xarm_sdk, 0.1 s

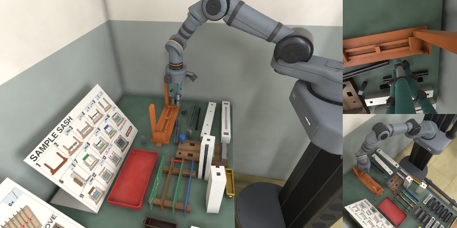R 600 -234 854, 1 0 -100, 49 -87 1, 19. Base. Camera 478 600 1468, 14 -76 -64, -99 -15 -3
arm.set_servo_cartesian([600.4, -233.6, 854.1, 179.5, -0.4, 29.4])
arm.set_gripper_position(126)
base.move(0.0, 0.0, 0.0)

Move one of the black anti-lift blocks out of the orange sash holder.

arm.set_servo_cartesian([575.3, -191.9, 861.1, 179.8, 0.0, 23.9])
arm.set_gripper_position(5)
base.move(0.0, 0.2, 0.0)
